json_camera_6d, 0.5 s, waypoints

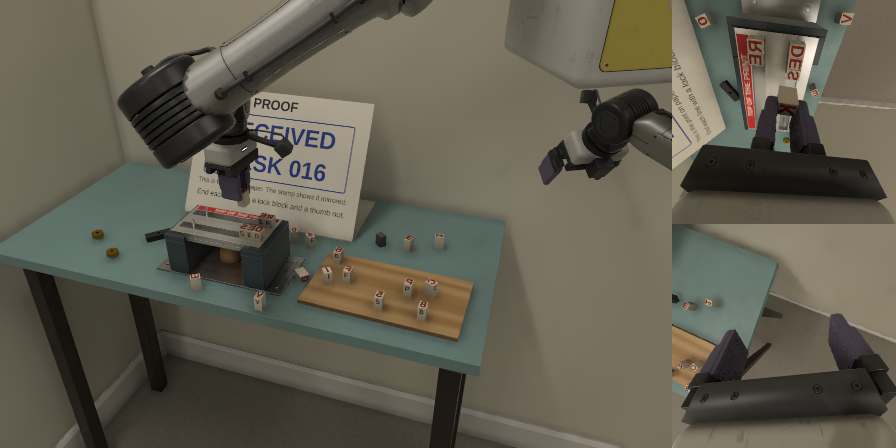R 441 -100 1058, -11 41 90, 98 -10 16, 94. L -186 -63 1048, 1 86 51, -40 47 -78, 18. Base. Camera 1422, 0 -86 -52
{"right": {"position": [0.441, -0.100, 1.058], "rotation": [-0.157, -0.906, 0.393, 0.981, -0.099, 0.164], "gripper": 0.094}, "left": {"position": [-0.186, -0.063, 1.048], "rotation": [0.916, 0.199, -0.347, -0.400, 0.474, -0.784], "gripper": 0.018}, "base": [0.000, 0.000, 0.000]}

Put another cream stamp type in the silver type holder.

{"right": {"position": [0.442, -0.100, 1.058], "rotation": [-0.158, -0.906, 0.393, 0.982, -0.100, 0.163], "gripper": 0.094}, "left": {"position": [-0.207, -0.025, 1.067], "rotation": [0.943, 0.171, -0.286, -0.333, 0.487, -0.807], "gripper": 0.013}, "base": [0.000, 0.000, 0.000]}
